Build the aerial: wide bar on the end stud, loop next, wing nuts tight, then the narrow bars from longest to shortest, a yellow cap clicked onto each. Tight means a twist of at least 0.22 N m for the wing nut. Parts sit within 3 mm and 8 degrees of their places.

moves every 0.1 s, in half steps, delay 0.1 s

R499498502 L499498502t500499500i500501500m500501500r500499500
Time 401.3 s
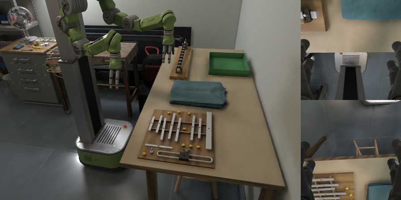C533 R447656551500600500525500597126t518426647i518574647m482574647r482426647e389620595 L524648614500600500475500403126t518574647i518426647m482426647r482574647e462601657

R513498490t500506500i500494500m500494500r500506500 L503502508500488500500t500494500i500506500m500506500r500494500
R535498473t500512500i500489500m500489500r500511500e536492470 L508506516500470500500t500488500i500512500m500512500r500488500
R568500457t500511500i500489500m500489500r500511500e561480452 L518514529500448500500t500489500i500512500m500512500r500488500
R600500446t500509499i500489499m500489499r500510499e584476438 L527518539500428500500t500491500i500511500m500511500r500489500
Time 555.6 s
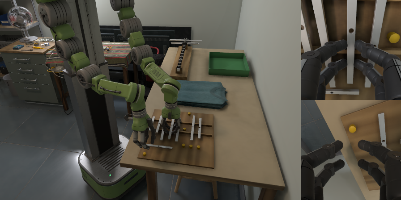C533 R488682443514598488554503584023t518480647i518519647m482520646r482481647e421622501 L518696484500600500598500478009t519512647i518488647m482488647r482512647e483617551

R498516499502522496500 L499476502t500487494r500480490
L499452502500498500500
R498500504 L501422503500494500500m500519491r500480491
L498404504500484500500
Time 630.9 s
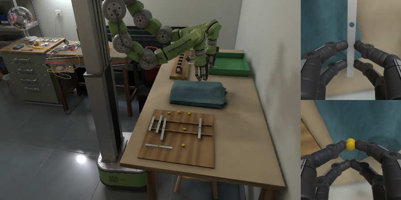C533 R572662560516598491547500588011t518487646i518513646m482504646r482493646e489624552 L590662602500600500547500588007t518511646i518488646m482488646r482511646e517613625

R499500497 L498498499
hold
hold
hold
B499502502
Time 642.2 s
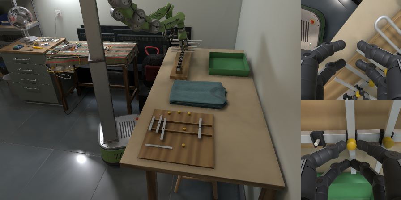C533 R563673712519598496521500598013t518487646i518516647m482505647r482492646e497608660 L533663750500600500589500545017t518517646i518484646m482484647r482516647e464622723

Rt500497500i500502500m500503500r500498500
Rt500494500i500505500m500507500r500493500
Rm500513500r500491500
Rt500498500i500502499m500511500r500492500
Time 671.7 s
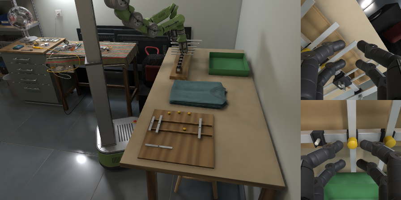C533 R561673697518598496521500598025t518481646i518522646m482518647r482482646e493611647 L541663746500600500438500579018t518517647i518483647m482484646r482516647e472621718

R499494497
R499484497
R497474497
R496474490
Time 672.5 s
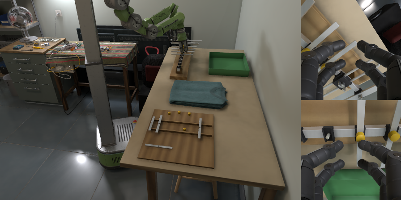C533 R560669693518598496521500598022t518481647i518519646m482519647r482481646e492613644 L541663746500600500438500579018t518517647i518483647m482484646r482516647e472621718

R499512497 L498498499
R498510499
R496510498i500501501
R497510497
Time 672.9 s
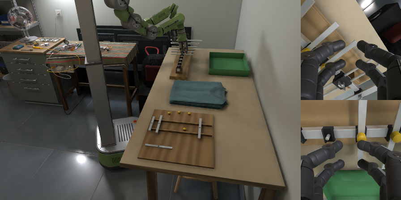C533 R560671693518598496521500598021t518480647i518517645m482519647r482481646e492613644 L541663746500600500438500579018t518517647i518483647m482484646r482516647e472621718

Ri500503502
hold
Ri500505503
Ri500506503
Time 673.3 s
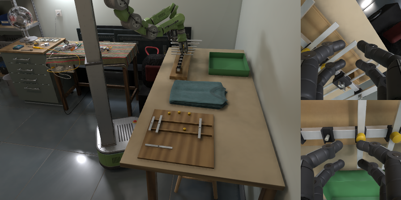C533 R560671694518598497521499598020t518480647i518516645m482519647r482481646e492613644 L541663746500600500438500579018t518517647i518483647m482484646r482516647e472621718

R498510495
R498512495i500507503
Ri500507504
R496512494i500508504
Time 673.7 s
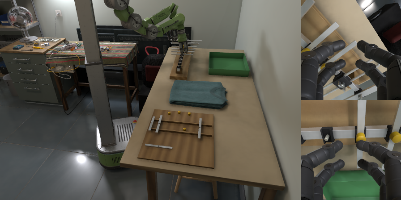C533 R561671694518598497521499598020t518480647i518517645m482519647r482481646e492613644 L541663746500600500438500579018t518517647i518483647m482484646r482516647e472621718

Ri500509504
hold
Ri500510504
R495504491497496501500i500511504
R490486483497486501500
R481476468498466506500i500510503 L505498489501492498500
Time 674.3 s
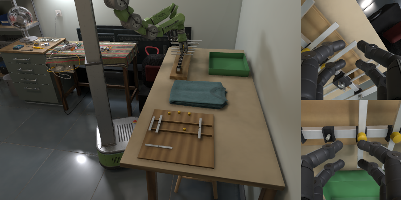C533 R560671693518598497520499598022t518480647i518518646m482519647r482481646e492613643 L541663746500600500438500579018t518517647i518483647m482484646r482516647e472621718

R470472448500440511500i500502500 L513496469501474498500
R459478431503418514500i500495498 L526496444500452500500
R455482421507408514500i500493497 L540496419500430500500
R455484421511408511500i500494498 L549496403500416500500
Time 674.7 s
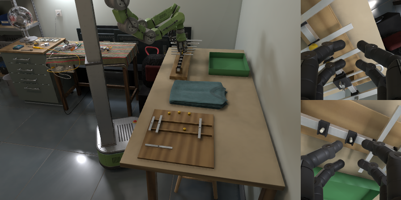C533 R554666683510599505474498597028t518480647i518524648m482519647r482481646e488618635 L545663739500600500421500562018t518517647i518483647m482484646r482516647e474621716

R456484423511410509500 L554496397500408500500
R461486432512420507500 L553498399501408498500r500501500
R470488448511436505500 L551498402501410498500
R479492467508458501500 L544498414501420498500
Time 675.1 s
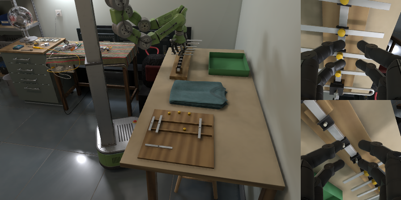C533 R545663668499599517425488565024t518480647i518520647m482519647r482481646e481622623 L557663718499600501400499502018t518517647i518483647m482484646r482517647e481618709

R488496486504480502500 L535496432499438497500
R495498496 L522496457499460497500
L510498482499480497500
hold
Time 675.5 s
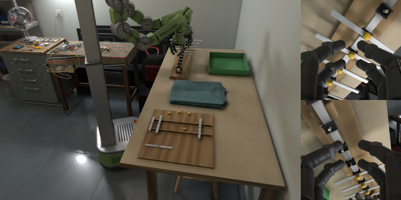C533 R544662665496598519417486554024t518480647i518520647m482519647r482481646e479622620 L563662706499600501406500465018t518517647i518483647m482484646r482517647e488614703

L496498500
hold
hold
hold
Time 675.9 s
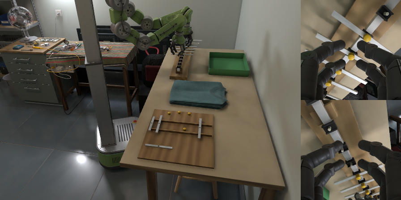C533 R544662665496598519417486554024t518480647i518520647m482519647r482481646e480622620 L564662705500600501407500463018t518517647i518483647m482484646r482517647e487614703

hold
R497500501
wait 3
B500498499
B500494496
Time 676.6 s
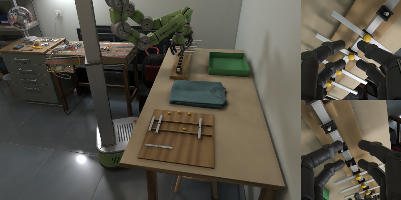C533 R544662666496598519417486554024t518480647i518520647m482519647r482481646e480622620 L564662705500600501407500463018t518517647i518483647m482484646r482517647e487614703

B500486491
R500500496 B500478485
B499470479
B499463474
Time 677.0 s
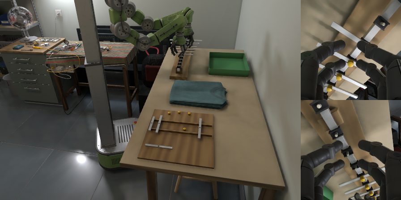C533 R545662659497598518418487556024t518480647i518520647m482519647r482481646e480622614 L566663698500600500406500465018t518517647i518483647m482484646r482517647e490614696

R499498493 B499457469
B499451465
B498446462
B498440459
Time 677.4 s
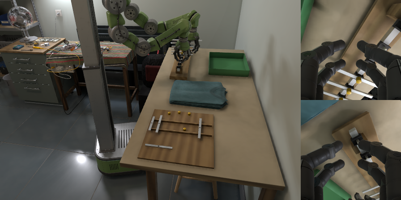C533 R548662630498598519423486563024t518480647i518520647m482519647r482481646e480622592 L572662667500600500404500473018t518517647i518483647m482484646r482517647e496614673

B497436456
B497434453
B497432452
B497431451
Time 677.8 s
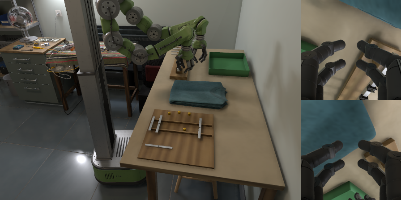C533 R549662595500598519430486571024t518480647i518520647m482519647r482481646e475622559 L577663629500600500401500483018t518517647i518483647m482484646r482517647e502614638

B497431452
B497432452
B497434453
B497436455
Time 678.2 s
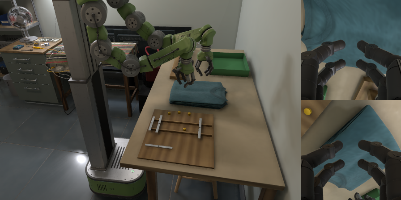C533 R542662543503598519442486581024t518480647i518520647m482519647r482481646e466622524 L576662573500600501400500499018t518517647i518483647m482484646r482517647e503614598

B497439458
B498444461
B498450464
B499455468
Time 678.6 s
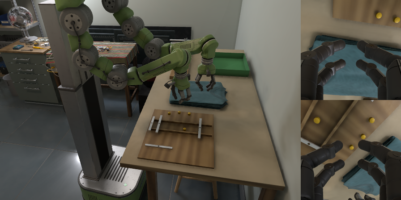C533 R532662503505598519453486587024t518480647i518520647m482519647r482481646e454622494 L568662529500600501401500511018t518517647i518483647m482484646r482517647e500614563

B499462473
B500469479
B500476484
B500484489
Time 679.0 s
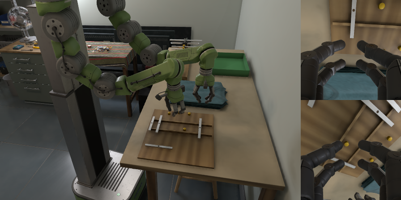C533 R522662478507598518460486591024t518480647i518520647m482519647r482481646e444622476 L561662501501600501402500519018t518517647i518483647m482484646r482517647e496614541

B500492494
hold
hold
hold
